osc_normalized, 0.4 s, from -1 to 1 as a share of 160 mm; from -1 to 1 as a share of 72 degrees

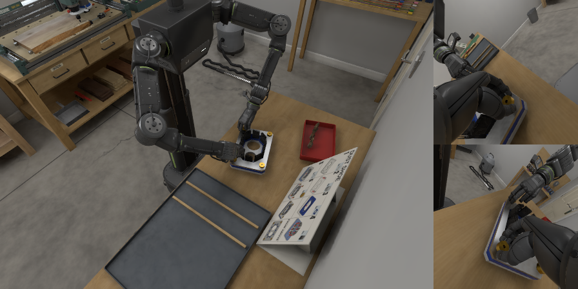R 437 -167 903, 0 0 -100, -14 99 0, 17, tips 11 24 104, 20 52 105, 5 54 105, -8 33 51, -18 33 46. L 375 16 901, 1 1 -100, 7 100 1, 16, tips 15 -25 104, 20 -54 105, 5 -55 105, -8 -34 51, -17 -33 46. Base. Camera 830 -752 1873, -40 48 -78, 80 59 -5

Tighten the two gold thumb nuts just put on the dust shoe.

[0.002, 0.007, 0.000, -0.004, 0.002, -0.131, 0.96, 0.000, 0.000, 0.000, 0.000, 0.000, 0.000, 0.002, -0.009, -0.003, 0.000, 0.000, -0.006, -0.001, 0.000, -0.006, -0.007, 0.006, 0.000, -0.002, 0.004, -0.135, 0.98, -0.008, 0.001, -0.004, -0.001, 0.007, -0.003, 0.000, 0.000, 0.000, 0.001, 0.001, -0.014, -0.005, -0.007, -0.018, 0.000, 0.000, 0.000]
